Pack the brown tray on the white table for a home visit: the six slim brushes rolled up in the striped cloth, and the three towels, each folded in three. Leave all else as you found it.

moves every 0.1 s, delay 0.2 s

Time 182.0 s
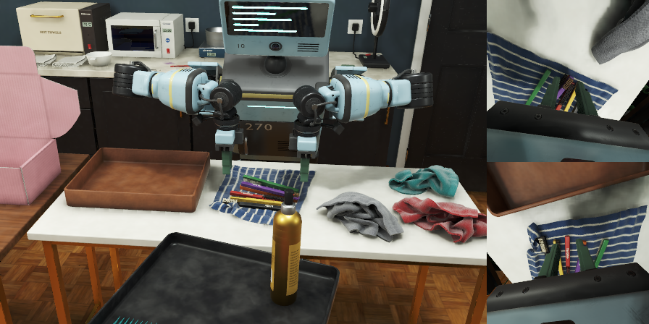C525 R492652555500600501511499599030e423595589 L544651545500600501490501401030e618595567

R498504462 L488505459
R498505464e516503490 L489504460e470505494
R498504468 L490504464
R498503473 L491503470
R499502480 L494503478
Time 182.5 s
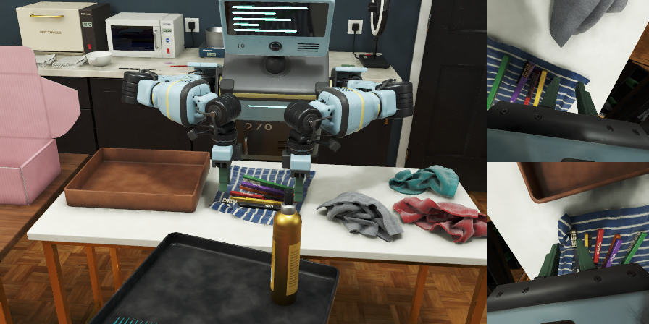C525 R491654535500600501511499599030e431599583 L538653522500600501490501401030e604600562

R499501487 L496502486
L498500494
R500501499
L500500500
R500500500
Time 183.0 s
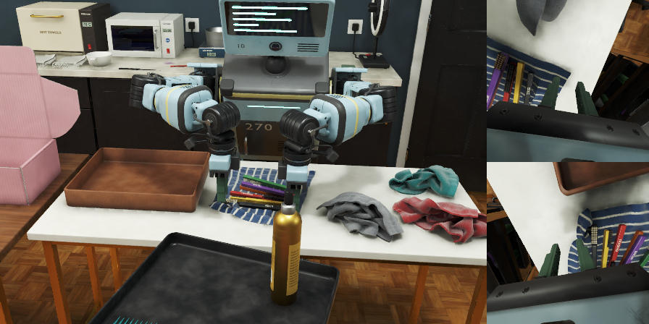C525 R490655525500600501511499599030e436601580 L534654512500600501490501401030e594602561

hold
R499500502 L499502501500501500500
R497502504500501500505 L499504502500502500500
R495503507 L498507503500503499500
R494504510500502500506 L498509504500505499500
